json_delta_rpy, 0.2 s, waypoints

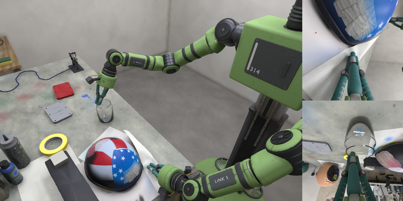R 557 -502 115, 49 3 -87, -61 72 -32, 6. L 530 -122 18, 6 -88 -47, 16 -46 88, 3. Camera 801 228 708, -48 -62 -62, -80 60 1

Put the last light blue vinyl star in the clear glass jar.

{"right": {"position": {"x": -2.3, "y": 2.9, "z": -6.0}, "rotation": {"roll": 0.3, "pitch": 0.4, "yaw": 0.0}, "grip": 0.10}, "left": {"position": {"x": 0.7, "y": -0.5, "z": -0.7}, "rotation": {"roll": 0.1, "pitch": 0.1, "yaw": 0.0}, "grip": 0.07}}
